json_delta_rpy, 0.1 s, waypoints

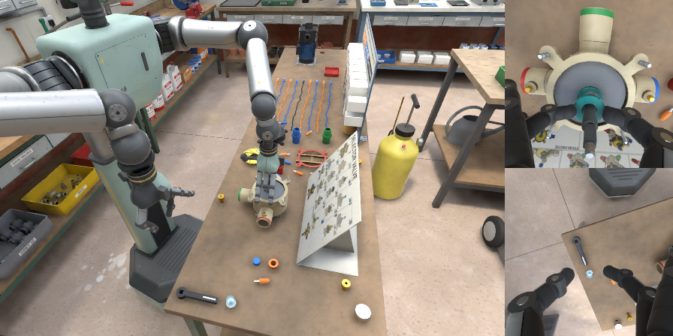R 453 -300 291, 1 1 -100, -1 100 1, 36, tips 0 -28 145, 23 99 133, 0 26 147, -23 101 131. L 574 81 132, 1 -1 -100, -25 97 -1, 28, tips 0 25 129, 23 -91 138, 0 -22 131, -23 -87 141. Base. Camera 903 -589 857, -38 65 -65, 88 47 -5

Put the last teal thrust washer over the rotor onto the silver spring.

{"right": {"position": {"x": 0.2, "y": 0.7, "z": 0.1}, "thumb": {"thumb_x": 0.0, "thumb_y": 0.3, "thumb_z": 0.0}, "index": {"index_x": 0.0, "index_y": 4.1, "index_z": -4.0}, "middle": {"middle_x": 0.0, "middle_y": 0.6, "middle_z": 0.0}, "ring": {"ring_x": 0.0, "ring_y": 1.8, "ring_z": -1.2}}, "left": {"position": {"x": -0.3, "y": -1.0, "z": -1.9}, "rotation": {"roll": 0.1, "pitch": 0.5, "yaw": 0.7}, "grip": 0.11, "thumb": {"thumb_x": 0.0, "thumb_y": -1.9, "thumb_z": -0.8}, "index": {"index_x": 0.0, "index_y": -0.9, "index_z": -0.2}, "middle": {"middle_x": 0.0, "middle_y": 4.1, "middle_z": -2.1}, "ring": {"ring_x": 0.0, "ring_y": -0.2, "ring_z": -0.4}}, "base": {"forward": 0.2, "left": -0.3, "turn_left": 0.0}}
